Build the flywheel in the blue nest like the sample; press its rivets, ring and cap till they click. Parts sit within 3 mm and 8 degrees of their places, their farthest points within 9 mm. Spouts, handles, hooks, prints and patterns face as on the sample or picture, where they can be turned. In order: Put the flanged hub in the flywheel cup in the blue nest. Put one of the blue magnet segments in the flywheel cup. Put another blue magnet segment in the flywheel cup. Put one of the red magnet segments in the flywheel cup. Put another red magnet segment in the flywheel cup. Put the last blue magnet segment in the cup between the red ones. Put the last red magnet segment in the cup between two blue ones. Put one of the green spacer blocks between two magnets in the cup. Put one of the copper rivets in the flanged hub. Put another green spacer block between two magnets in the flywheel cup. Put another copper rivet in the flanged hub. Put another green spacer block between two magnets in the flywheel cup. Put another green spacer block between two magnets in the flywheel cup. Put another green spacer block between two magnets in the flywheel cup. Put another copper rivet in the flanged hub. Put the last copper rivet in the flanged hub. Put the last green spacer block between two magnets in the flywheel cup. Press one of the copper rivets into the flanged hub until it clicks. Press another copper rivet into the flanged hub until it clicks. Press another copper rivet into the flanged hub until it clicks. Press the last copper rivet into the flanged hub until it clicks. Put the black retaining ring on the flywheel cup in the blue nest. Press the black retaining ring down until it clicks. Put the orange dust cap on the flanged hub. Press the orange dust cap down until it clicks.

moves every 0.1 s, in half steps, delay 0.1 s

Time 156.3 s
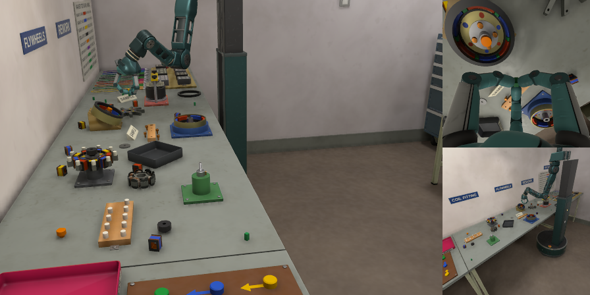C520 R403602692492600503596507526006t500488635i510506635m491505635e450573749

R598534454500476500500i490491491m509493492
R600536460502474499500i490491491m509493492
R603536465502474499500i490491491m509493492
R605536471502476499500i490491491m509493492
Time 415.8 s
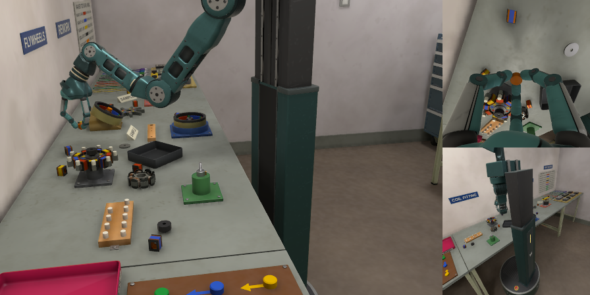C520 R381603595500600499597500524017t500483652i515509651m486508652e453574579

R546510604502530499500
R551510600502530499500
R556510598500530500500
R562510595500530500500i493494496m509494495
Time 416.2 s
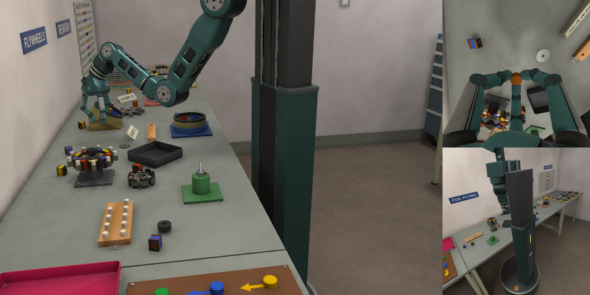C520 R391606617500600500600500502017t500483652i515509651m486508652e459575586

R566510594500530500500
R570508588502530499500
R573508586502530499500
R578510582502530499500i493494496m509494495
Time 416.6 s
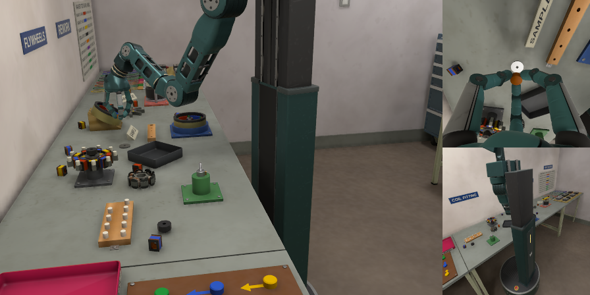C520 R405607636500600499598500480017t500483652i515509651m486508652e466577592

R583510578502532499500i493494496m509494495
R586510575500532500500i493494496m509494495
R588510569500530500500i493494496m509494495
R593510565499530498500i493494496m509494495
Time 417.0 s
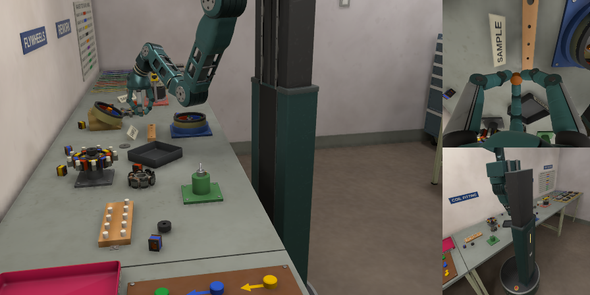C520 R422610652499600499591500459017t500483652i515509651m486508652e474579597

R597510561501532497500i493494496m509494495
R599510556502532499500i493494496m509494495
R602510550502532499500i493494496m509494495
R604510545500530500500i493494496m509494495
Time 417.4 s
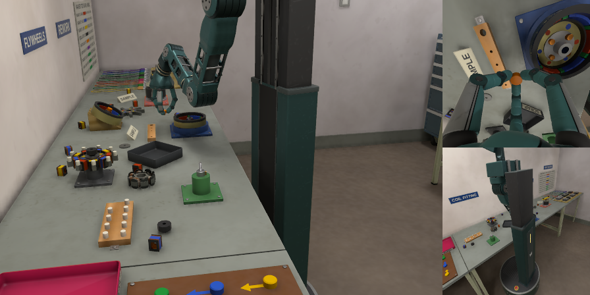C520 R442612664499600500579500439017t500483652i515509651m486508652e483580599

R601510540499530498500i493494496m509494495
R584510530501524497500i493494496m509494495
R558508519502518499500i493494496m509494495
R529504507i493494496m509494495
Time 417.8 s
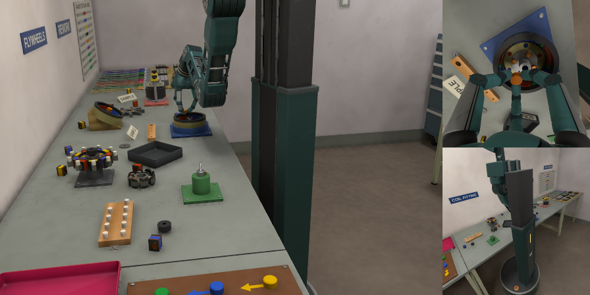C520 R461614672500600500566500425017t500483652i515509651m486508652e490581600

Ri493494496m509494495
R500500500499500498500i493494496m509494495
Ri493494496m509494495
Ri493494496m509494495
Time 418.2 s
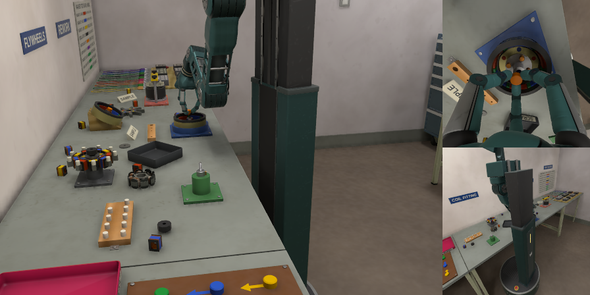C520 R464614672500600499564500423017t500483652i515509651m486508652e492581600

Ri493494496m509494495
Ri493494496m509494495
Ri493494496m509494495
R502502499i493494496m509494495
R505508496502502499500i493494496m509494495
R508516492i493494496m509494495
R506518493i493494496m509494495
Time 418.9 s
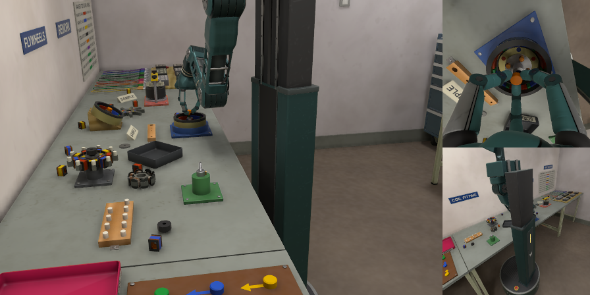C520 R464615672500600500564500423017t500483652i515509651m486508652e492582600

R504514498i493494496m509494495
R502512499i493494496m509494495
R500512500i493493496m509494495
R500508500i493493496m509494495
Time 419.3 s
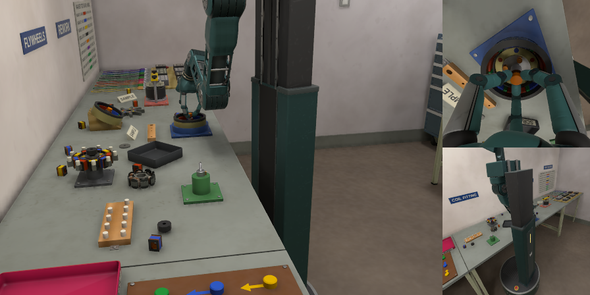C520 R465618671500600500564500423017t500483652i515509651m486508652e492583598

R500502500501500502500i493493496m509493495
Ri493493496m509493495
Ri493493496m508493495
Rt500505498i495495497m506495496
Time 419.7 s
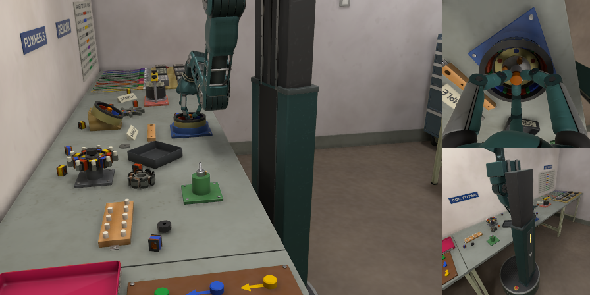C520 R465619671500600500564500423017t500483652i515509651m486508652e493583597

Rt500502499i498498499m502498499
Rt500499500i501500500m499500500
Ri501501500
Rt500498500i502501500m499501500
hold
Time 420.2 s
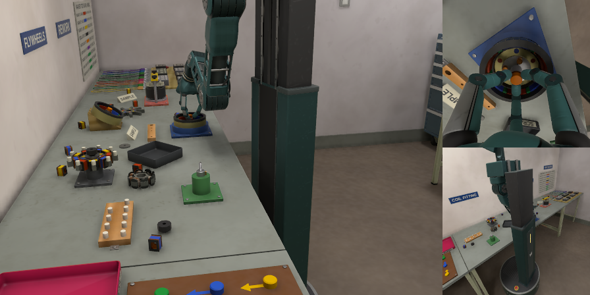C520 R465619671500600500564501423020t500482652i516509652m485509652e493583597

R500498500
R500490500t500499500m498501500
R500482500t500499500m497502500
R499478503t500498501i501501501
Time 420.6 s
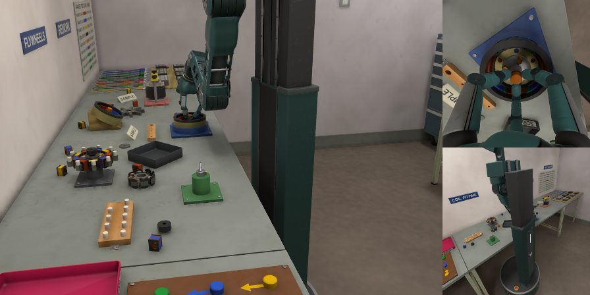C520 R465618671500600500564501423022t500480652i517510651m484509652e493583597

R497480503
hold
hold
Rm500500501
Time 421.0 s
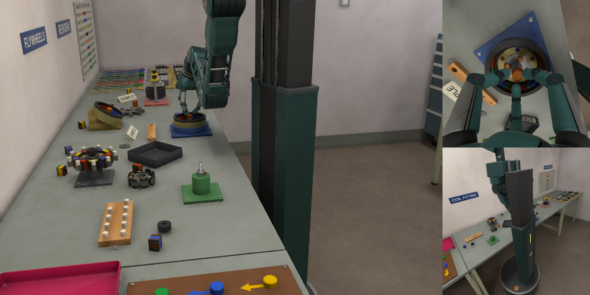C520 R464615672500600501564501423026t500478653i518511652m481511652e492582599

hold
Rt500503500i498499500m501499500
Rt500509500i493496500m506496500
Rt500504500i497498500m503498500
Rt500511494i486492492m515491492
Rt500503500i498499500m502499500
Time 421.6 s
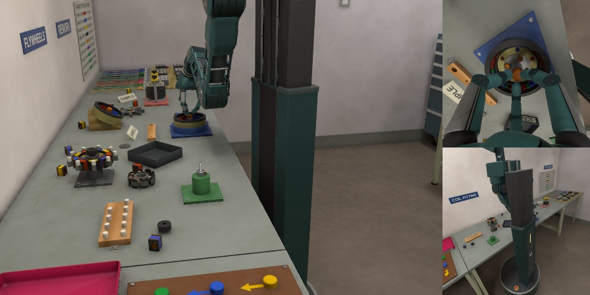C520 R464615672500600500564501423017t500484653i514508653m485509653e492582599

Rt500503501i499499501m502499501
Ri502501504
Rt500507497i492495496m508495496
Rt500522487i473485480m527484480
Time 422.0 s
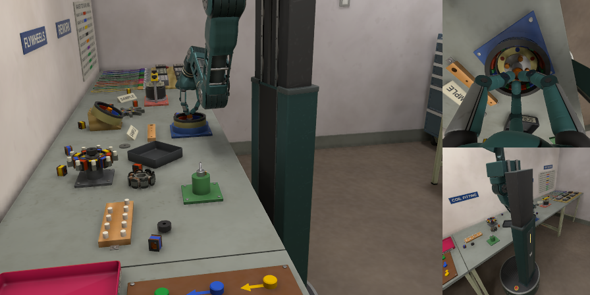C520 R464615672500600500564501423008t500489652i511506652m489506652e492582599

Rt500502499i496498498m503498498
Rt500504498i494496497m506497497
R500506500t500499501i500500501m499501501
R500514500
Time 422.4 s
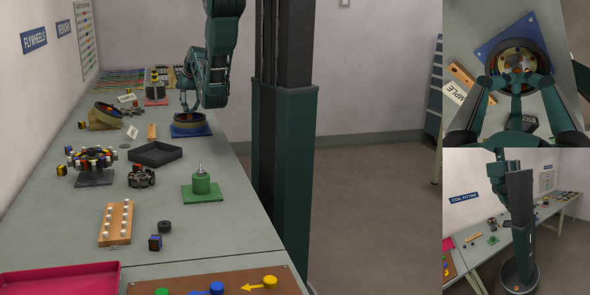C520 R464615672500600501564501423000t500492651i507504650m493504650e492582599

R500518500t500497501i503502502m498501502
R500520500t500498501m498501502
R500524500
R500528500i504502503m497502503
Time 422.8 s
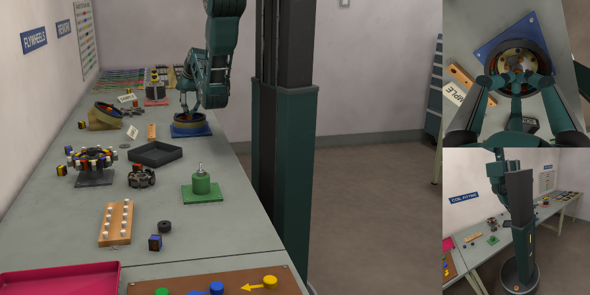C520 R464616672499600501564502423002t500489652i507504651m492504651e492582599

hold
Ri505503503
Ri505503504m496502504
Ri506503504
R500524500t500497500i509505504m492505504
R500506500t500491500i516509504m486508504
R501482497t500486500i523513504m478513504
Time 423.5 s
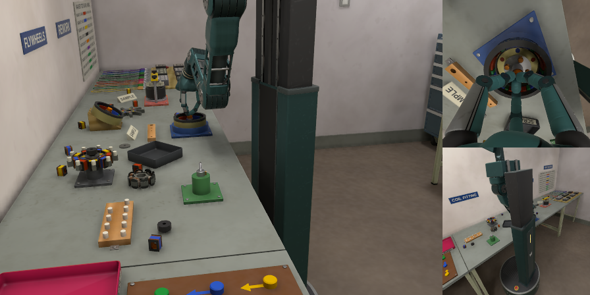C520 R465616672499600501564501423002t500488653i507504651m492504651e492582599

R511448485t500483500i529517502m472516502
R519416468t500486500i516509499m485509499
R528408449i503502498m496502498
R531416444i496498499m502499499
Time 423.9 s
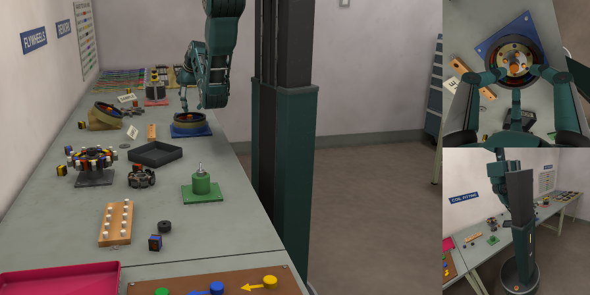C520 R466607669500600501564501423053t500470653i533519654m468518654e493582599

R524436453497500499500m503498500
R517456469m502499500
R508478484
R504492494
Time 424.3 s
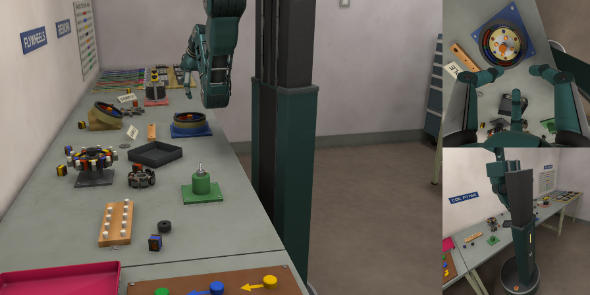C520 R471593660500600501564501423051t500467653i530517653m470517653e493582600

hold
hold
hold
hold
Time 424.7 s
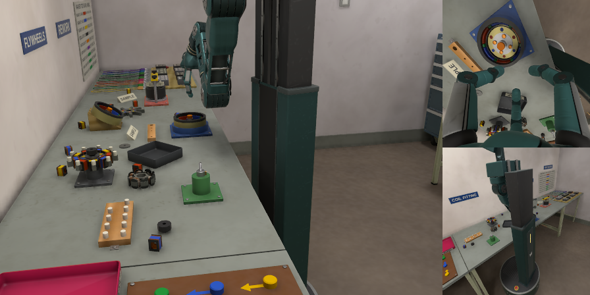C520 R472592659500600500564500423051t500467653i529517653m470517653e493582600

hold
hold
hold
hold
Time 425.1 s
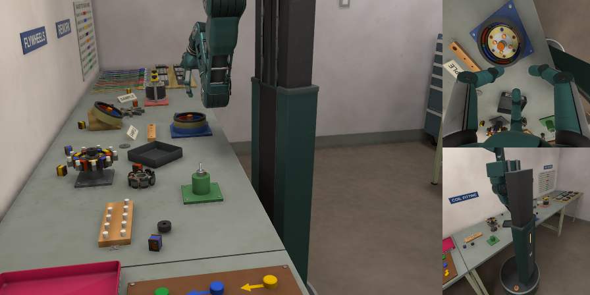C520 R472592659500600500564500423051t500467653i529517653m470517653e493582600

hold
hold
hold
hold
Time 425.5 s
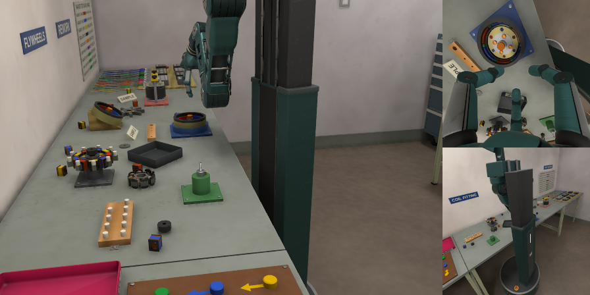C520 R472592659500600500564500423051t500467653i529517653m470517653e493582600

done
